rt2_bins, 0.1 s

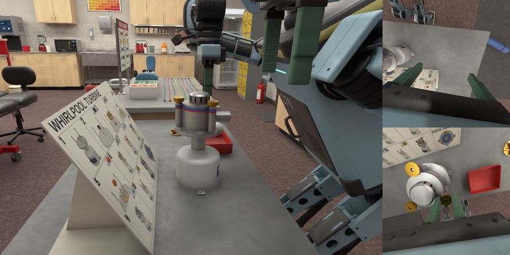R 377 62 254, -1 1 -100, 11 -99 -1, 25. L 294 417 348, 0 0 -100, 0 100 0, 110. Base. Camera 398 741 375, 3 -95 -32, -100 -4 1

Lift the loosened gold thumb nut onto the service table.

0 128 128 129 129 128 168 218 128 128 128 128 128 128 0 128 128 128
